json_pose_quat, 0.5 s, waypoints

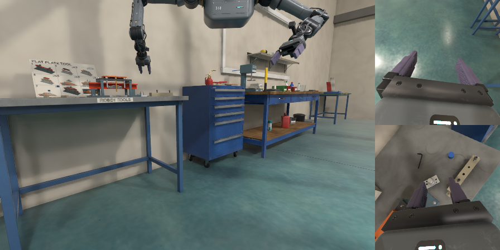R -31 -595 1043, -69 -6 -72, -2 100 -6, 54. L 478 187 1028, 53 -58 -62, -80 -59 -12, 94. Base. Camera 1380 -194 869, -99 -6 -16, -6 100 -1
{"right": {"position": [-0.031, -0.595, 1.043], "rotation": [0.370, -0.003, -0.928, 0.032], "gripper": 0.054}, "left": {"position": [0.478, 0.187, 1.028], "rotation": [0.147, 0.791, -0.427, 0.413], "gripper": 0.094}, "base": [0.000, 0.000, 0.000]}

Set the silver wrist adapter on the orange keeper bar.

{"right": {"position": [-0.074, -0.628, 1.044], "rotation": [0.387, 0.269, -0.871, 0.138]}}
